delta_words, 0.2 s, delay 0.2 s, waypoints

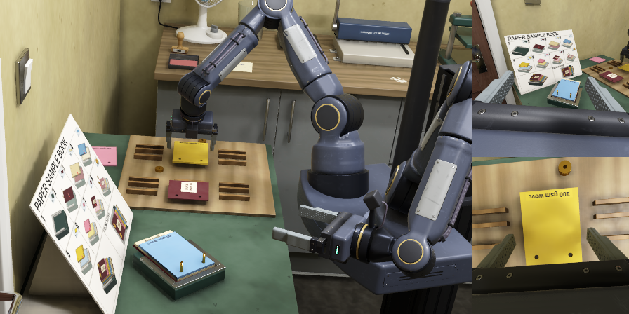R -49 905 1878, -1 91 41, 100 0 3, 110. L 165 695 1149, -88 7 47, 47 10 88, 110. Base. Camera 966, 4 44 89, 100 -9 0

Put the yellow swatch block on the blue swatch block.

R right 2 down 22 away 3 tipaway 0 L right 0 B500500500
